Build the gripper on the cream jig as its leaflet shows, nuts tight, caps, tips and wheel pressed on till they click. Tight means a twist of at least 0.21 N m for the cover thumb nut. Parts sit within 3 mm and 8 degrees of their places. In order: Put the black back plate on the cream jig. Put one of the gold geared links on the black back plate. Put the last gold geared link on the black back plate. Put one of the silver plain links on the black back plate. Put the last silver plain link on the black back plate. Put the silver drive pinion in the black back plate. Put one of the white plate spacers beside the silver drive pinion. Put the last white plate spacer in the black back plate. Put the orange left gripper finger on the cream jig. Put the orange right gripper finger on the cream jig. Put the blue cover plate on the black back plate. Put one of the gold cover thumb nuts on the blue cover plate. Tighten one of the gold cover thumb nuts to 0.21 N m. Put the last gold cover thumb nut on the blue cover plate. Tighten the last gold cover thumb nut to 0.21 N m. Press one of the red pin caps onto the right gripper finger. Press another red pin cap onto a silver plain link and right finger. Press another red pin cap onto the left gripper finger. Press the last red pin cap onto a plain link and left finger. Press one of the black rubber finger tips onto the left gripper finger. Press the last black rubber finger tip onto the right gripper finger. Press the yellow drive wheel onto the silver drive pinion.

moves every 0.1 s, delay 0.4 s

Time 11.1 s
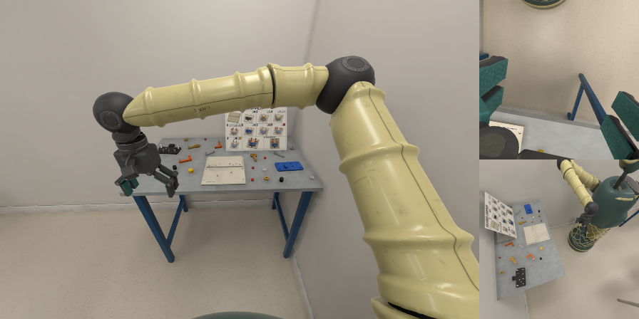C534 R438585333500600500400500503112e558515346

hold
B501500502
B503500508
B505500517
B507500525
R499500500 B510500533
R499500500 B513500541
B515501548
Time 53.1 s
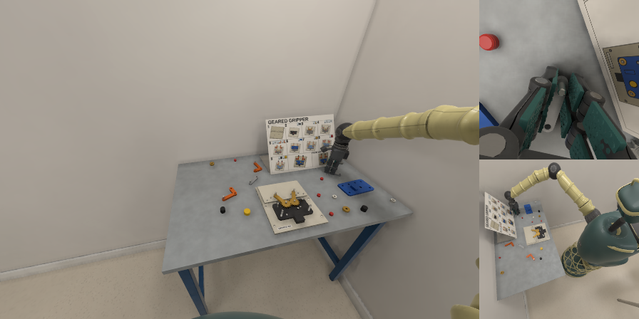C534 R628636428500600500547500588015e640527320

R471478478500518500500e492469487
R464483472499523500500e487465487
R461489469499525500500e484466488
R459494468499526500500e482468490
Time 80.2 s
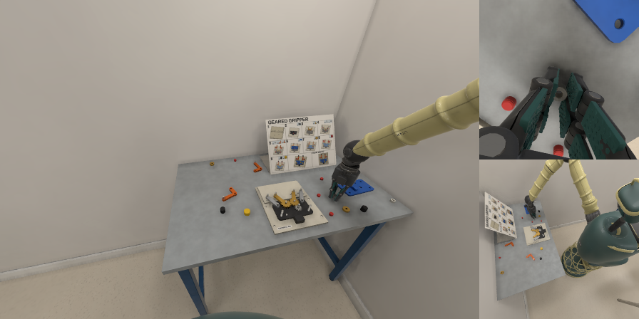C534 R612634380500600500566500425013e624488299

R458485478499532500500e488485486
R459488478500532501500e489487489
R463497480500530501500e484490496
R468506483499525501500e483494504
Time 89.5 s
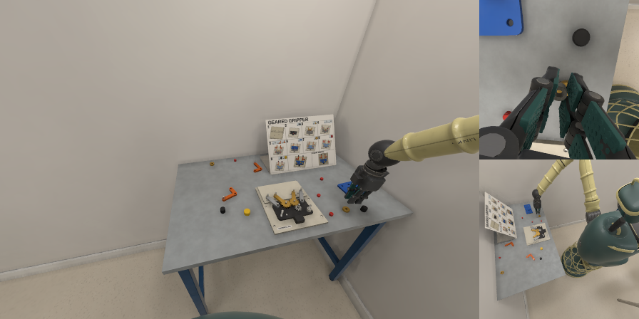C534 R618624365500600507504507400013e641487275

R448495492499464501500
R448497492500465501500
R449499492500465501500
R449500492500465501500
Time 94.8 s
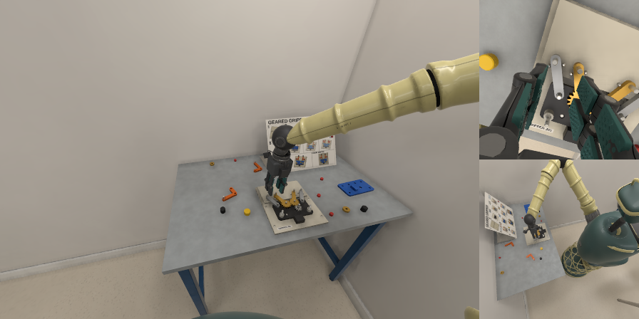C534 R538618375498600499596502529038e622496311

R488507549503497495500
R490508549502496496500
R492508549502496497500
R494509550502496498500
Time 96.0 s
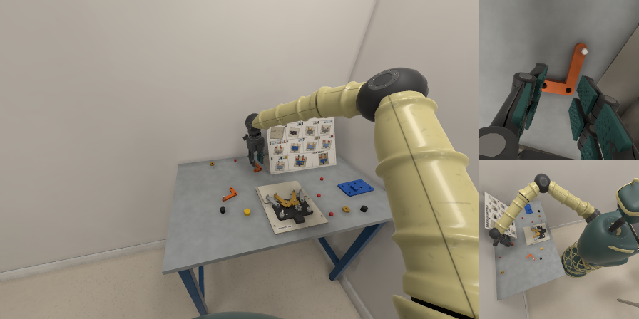C534 R524627436511599505589488544038e586520345

hold
hold
hold
hold
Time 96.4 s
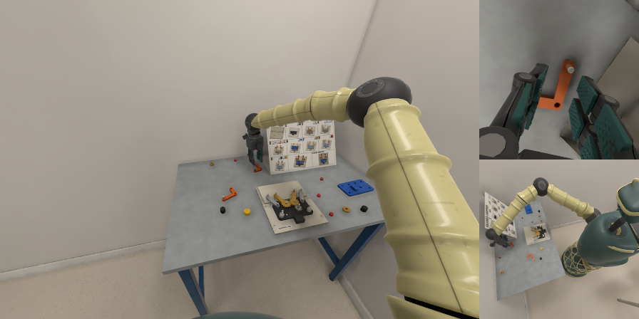C534 R524629441511599505589488545038e583525348

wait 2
R503508500500498500500
R504515501500497500500
R503517501500498500500
R501513501
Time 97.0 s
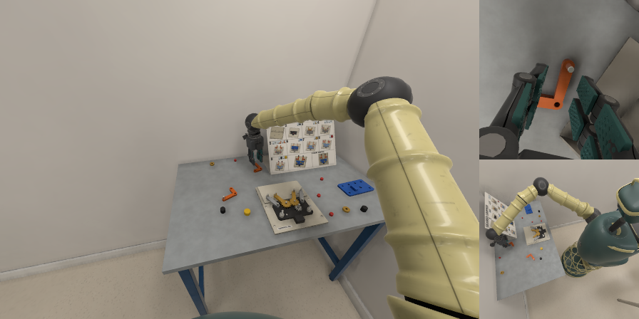C534 R524629441511599506589488544038e584524348

R500508500
R499505499
R500503499
hold
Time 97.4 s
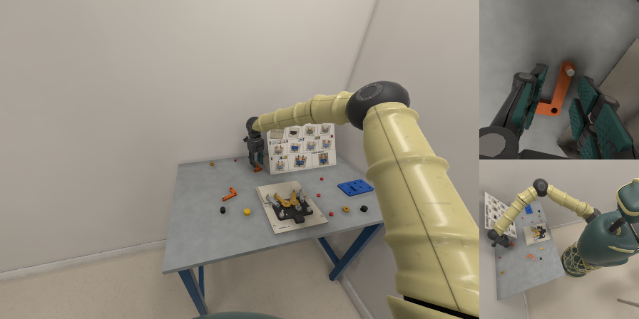C534 R525634441510599506587488547038e584527349

R500500500
hold
R499500500500500500462
hold
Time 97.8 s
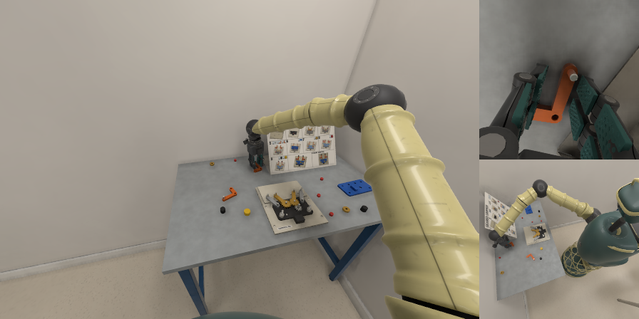C534 R525637441511599506587488547038e584529350

hold
hold
hold
hold
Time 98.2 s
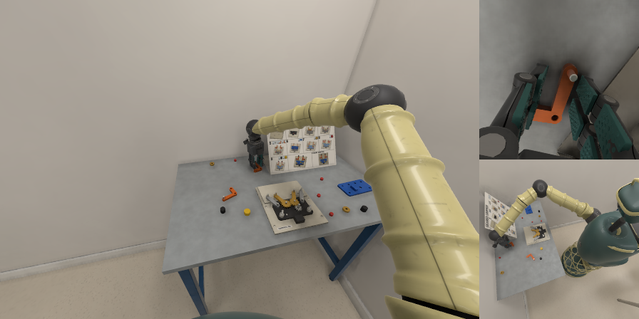C534 R525637441510599506587488547032e584529350

hold
R500497500
R500493499
R501485494
R503479487500501500500
R507477475500503500500
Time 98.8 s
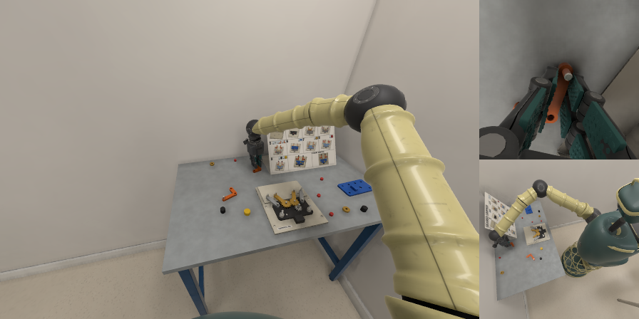C534 R525637441510599506587488547015e584529350

R510481463499505500500
R511486456499506500500e519469477
R512490453499507500500
R511492451499507500500
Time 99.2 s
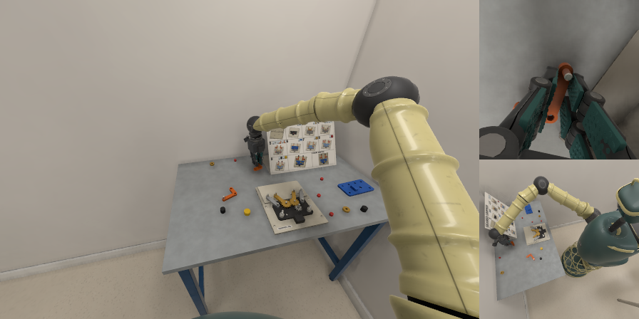C534 R526630437511599506588488546015e586524347

R512494451499507500500
R513496451499507499500
R513497452499507499500
R511499456499506500500
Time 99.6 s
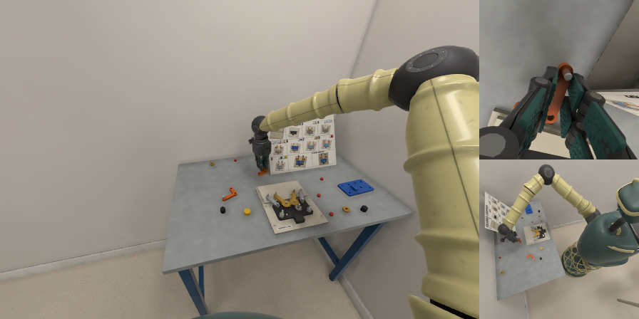C534 R532624418511599506592488538015e595511337

R509500462499505500500
R507502473499504500500e506489488
R504503483499503500500e502493493
R502502491
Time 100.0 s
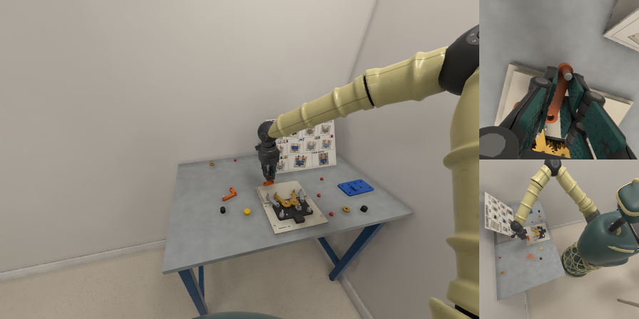C534 R538623397512599505595487528015e603501327

hold
hold
R499500500
hold
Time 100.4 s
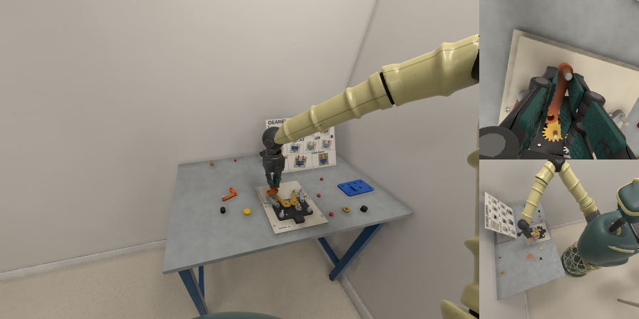C534 R541624387512599503597488523015e607496321

hold
R499501501
R498503501
R498505501
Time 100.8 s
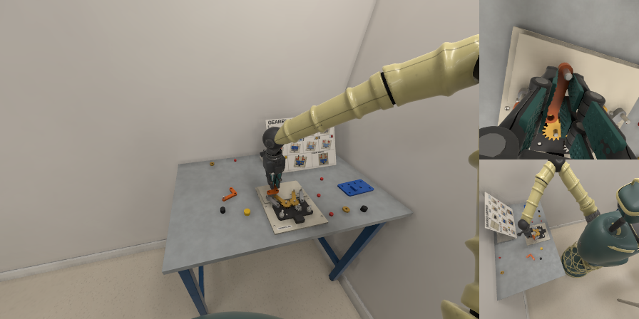C534 R541624387512599503597488523015e607496321

R499506500
R500507500
R500508500
R500509500
R500508499
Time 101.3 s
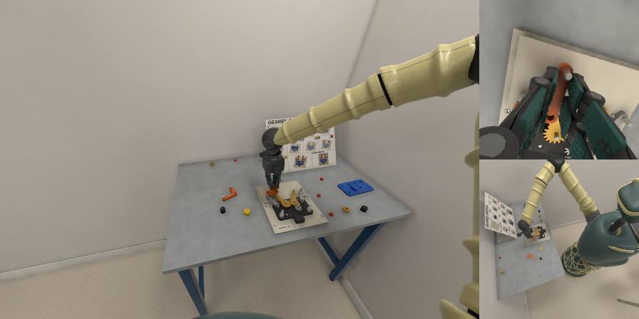C534 R540625387512599503597488523015e606496322

R500504499
hold
hold
R500501500500500500523
